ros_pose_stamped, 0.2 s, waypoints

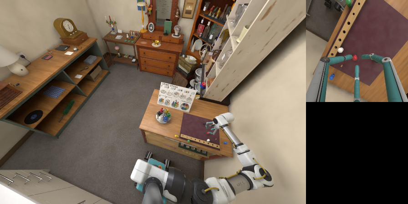R 567 -396 923, 0 0 -100, 99 10 0, 35, tips 0 -24 199, 20 12 199, -21 12 200. Base. Camera 46 15 1957, 51 21 -84, 37 -93 -1
pose: {position: {x: 0.5674, y: -0.3956, z: 0.9232}, orientation: {x: -0.670, y: -0.742, z: 0.000, w: 0.003}}
gripper: {position: 0.0350}
thumb: {thumb_x: 0.0000, thumb_y: -0.0239, thumb_z: 0.1992}
index: {index_x: 0.0205, index_y: 0.0117, index_z: 0.1995}
middle: {middle_x: -0.0210, middle_y: 0.0119, middle_z: 0.1995}
base: {forward: 0.0000, left: 0.0000, turn_left: 0.000}

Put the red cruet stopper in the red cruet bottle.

pose: {position: {x: 0.5717, y: -0.4198, z: 0.8812}, orientation: {x: -0.670, y: -0.742, z: 0.001, w: -0.001}}
gripper: {position: 0.0351}
thumb: {thumb_x: 0.0000, thumb_y: -0.0241, thumb_z: 0.1996}
index: {index_x: 0.0202, index_y: 0.0119, index_z: 0.1994}
middle: {middle_x: -0.0210, middle_y: 0.0121, middle_z: 0.1997}
base: {forward: 0.0000, left: -0.0001, turn_left: 0.000}
